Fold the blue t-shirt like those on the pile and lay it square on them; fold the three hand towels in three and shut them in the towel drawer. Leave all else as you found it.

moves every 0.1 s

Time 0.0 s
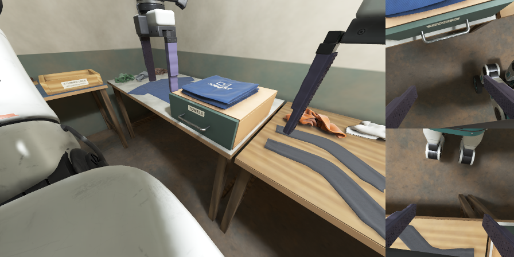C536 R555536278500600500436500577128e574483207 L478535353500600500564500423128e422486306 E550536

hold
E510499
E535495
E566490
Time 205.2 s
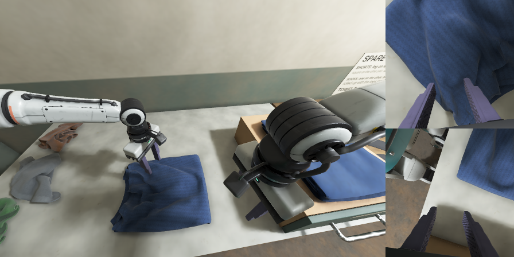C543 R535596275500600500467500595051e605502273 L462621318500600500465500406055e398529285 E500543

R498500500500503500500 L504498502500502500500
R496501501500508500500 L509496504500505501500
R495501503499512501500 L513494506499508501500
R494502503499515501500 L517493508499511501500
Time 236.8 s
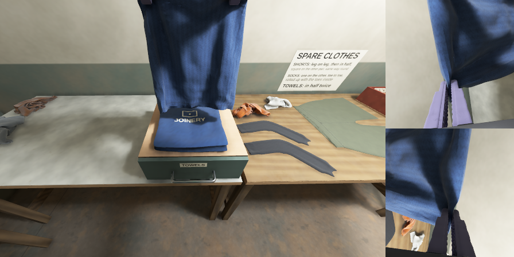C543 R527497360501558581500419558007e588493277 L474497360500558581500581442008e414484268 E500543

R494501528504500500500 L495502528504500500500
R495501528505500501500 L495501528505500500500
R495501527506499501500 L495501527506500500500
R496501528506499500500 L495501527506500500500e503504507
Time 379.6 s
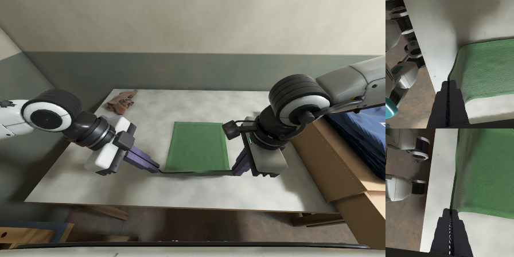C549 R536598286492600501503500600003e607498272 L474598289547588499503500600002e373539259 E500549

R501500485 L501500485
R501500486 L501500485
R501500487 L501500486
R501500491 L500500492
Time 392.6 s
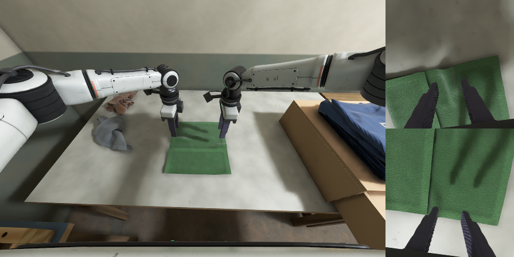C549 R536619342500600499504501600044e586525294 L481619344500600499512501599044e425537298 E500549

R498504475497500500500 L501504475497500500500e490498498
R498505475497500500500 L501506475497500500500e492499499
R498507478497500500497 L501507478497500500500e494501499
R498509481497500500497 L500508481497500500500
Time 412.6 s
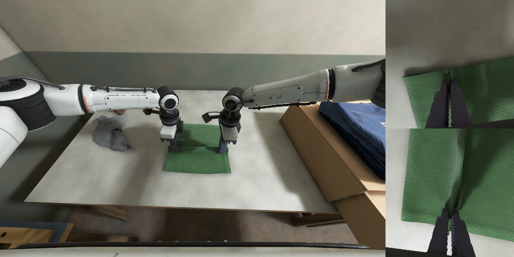C549 R534628324500600492503508600007e590526293 L482628326500600492512508599005e419540296 E500549

R500493503492500500500 L500493503491500500500
R501495505491500500500 L500495505491500500500
R500495507491500500500 L500495507492500501500
R500497507493500500500 L500496507493500501500
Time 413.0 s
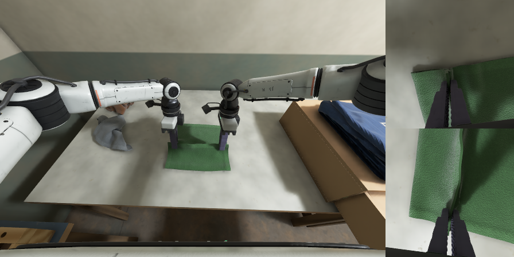C549 R535626326500598480503520598007e587529295 L482626328499598480512520597005e424542297 E500549

R500498505496500500500 L500498505495500500500
R500499502498500500500
hold
hold
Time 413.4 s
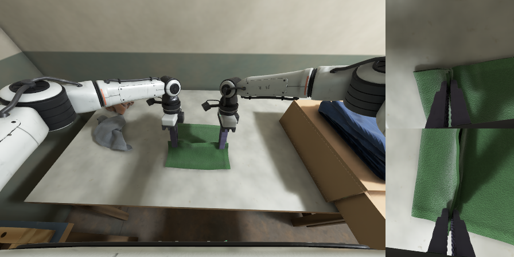C549 R534625327499597476503524597007e585531296 L482625329499597476512524596005e427543298 E500549

hold
hold
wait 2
R500498499501500500500 L500498498
R500496497502500500500 L500496496502500500500
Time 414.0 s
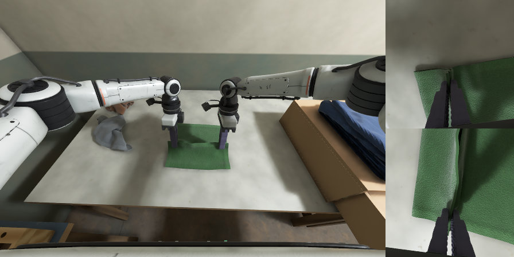C549 R534625327500597477503523597007e585530295 L482625329499597477512523597005e426542298 E500549

R500494494504500500500 L500493495504500500500e490488498
R500492493505500500500 L500492494504500500500e490489498
R500491492505500500500 L500491492505500500500e489491498
R500492491505500500500 L499492491505500500500
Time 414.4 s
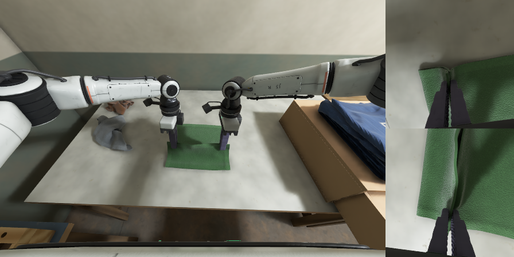C549 R534621324500599485503515599007e589525293 L482621326499599485512515598005e422538297 E500549

R500491492505500500500e508485494 L499491491505500500500
R500492492505500500500 L500492491505500500500
R500493491505500500500 L500493491505500500500
R500493490505500500500 L500493492505500500500
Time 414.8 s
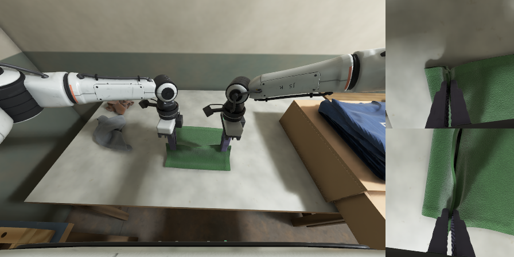C549 R534618320500600493503507600007e593519291 L482618322499600492512508599005e417534295 E500549

R500494492504500500500 L500494493504500499500
R499496495 L500496495503500499500
R499498497501500500500 L500499497
hold
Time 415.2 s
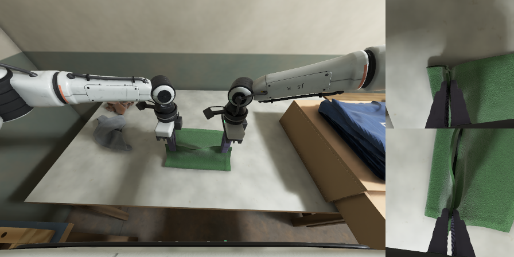C549 R534617318500600496503504600007e595517289 L482617320500600496512504599005e414533294 E500549

R501500500
hold
hold
hold
R500502502499500500500 L500501502
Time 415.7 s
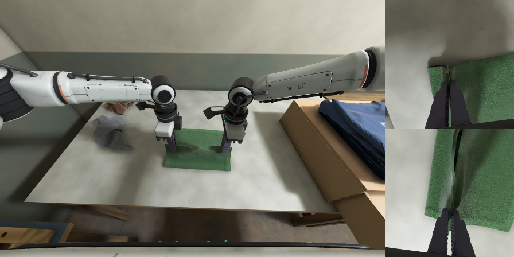C549 R534617318500600496503504600007e595517289 L482617320500600496512504599005e414533294 E500549

R500504505497500500500 L500503505498500500500
R500505508496500500500 L500506508496500501500
R500507509495500500500 L500507509495500501500
R500508510495500500500 L501508509495500500500
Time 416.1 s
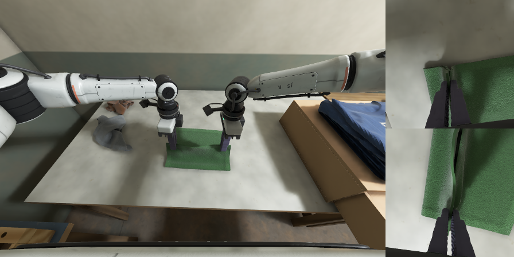C549 R534619322500599489503511599007e592520291 L482619324499599489512511599005e417535296 E500549

R500509509495500500500 L500508509495499500500
R500509508494500500500 L500509509495500500500
R501509508494500500500 L501509508494500500500
R501510508494500500500 L500510507494500500500
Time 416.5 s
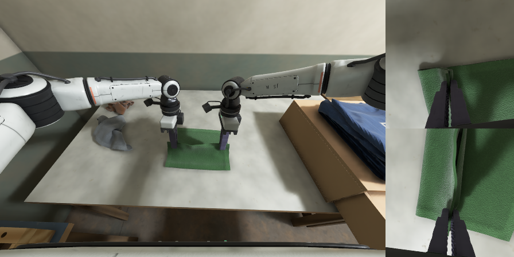C549 R534623325499598480503520598007e588526294 L482623327499598480512520597005e423539297 E500549

R500511507494500500500 L500510507494500500500
R500511506495500500500 L500512506494500501500
R500511505495500500500 L501511505494500501500
R500509503496500500500 L500509503495500500500
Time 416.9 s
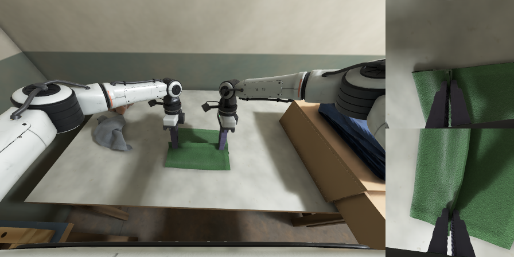C549 R534628328499596471503529596007e583533296 L482628330499596471512529595005e430544298 E500549

R500507502497500500500 L500507502497500500500
hold
hold
R500500500500500500500
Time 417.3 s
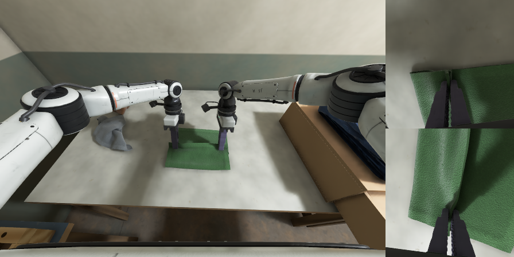C549 R534629328499595470503531595007e581535297 L482629330499595470512530595005e432546298 E500549

hold
hold
R500501500500500500517 L500500500499500500519
hold
hold
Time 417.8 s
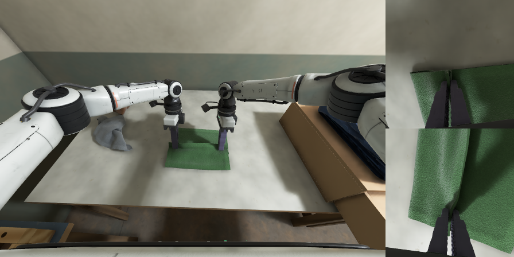C549 R534630328499595469503531595007e581535297 L482629330499595469512531594009e433546298 E500549

hold
hold
hold
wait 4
R500495502502500500500 L500495502502500500500
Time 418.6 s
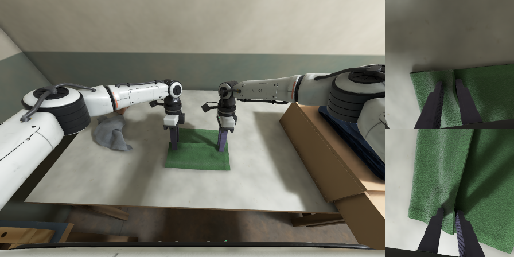C549 R534630328499595469503531595024e581535297 L482629330499595469512531594024e433546298 E500549

R500489505504500500505 L500490504505500499505
R501485508507500500500 L500485508507500499500e488484499
R501483511509500500511 L500483511509500500511
R500482514510500500500e506479496 L501482514510500500500
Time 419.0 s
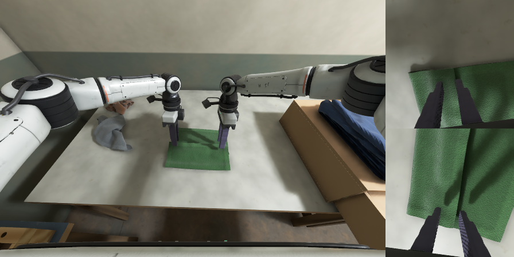C549 R535623331499598479503521598035e584530296 L482623333499598479512521597032e428540298 E500549

R500483516510500499506 L500483517510500500509
R500484519510500499500 L500484520510500500500
R501486521510500500503 L501486521510500499503
R501489519508500500500 L501489518508500499500
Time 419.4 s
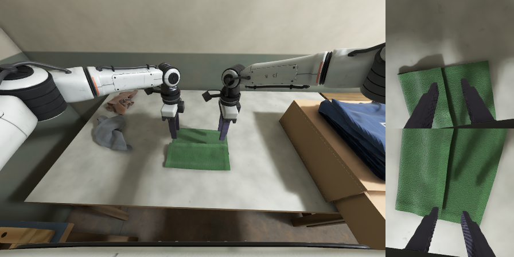C549 R535616340500600495503505600044e585523294 L482616342500600495512505599044e426535298 E500549

R500493514505500500500 L500493514506500500500
R500497508503500500500 L500497508
hold
L500500500
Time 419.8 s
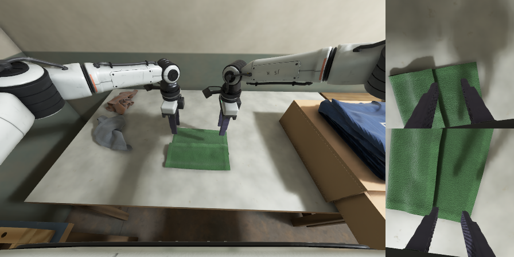C549 R535615344500600500503500600044e585522294 L483614346500600500512500599044e426534298 E500549

hold
R500500501 L499500501
R503501505 L500501507
R505503510500500500497 L501503515500500500497
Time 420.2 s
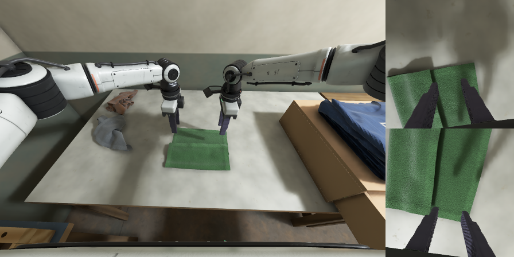C549 R536615345500600500503500600044e585522294 L483615348500600500512500599044e427534298 E500549

R507505516 L501506522
R509508519 L501509526
R509511518 L501511525
R507513515 L501512521
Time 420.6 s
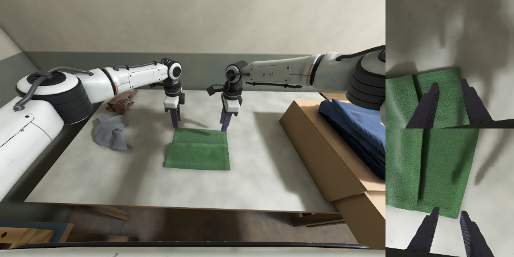C549 R540619353500600499503501600041e583527296 L483619358500600499512501599041e437539299 E500549

R504514511501500500495 L501514514501500500495
R503515506 L501516508
R502518503 L500518505
R500521501 L500520502
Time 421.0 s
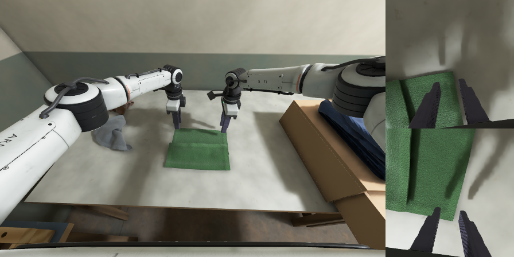C549 R541626355500600500503500600036e580532297 L483626361500600499512501599036e444544299 E500549

R500519500 L500519501501500500500
R500514500 L500515500
R500507500 L500507500
R500502500 L500502500
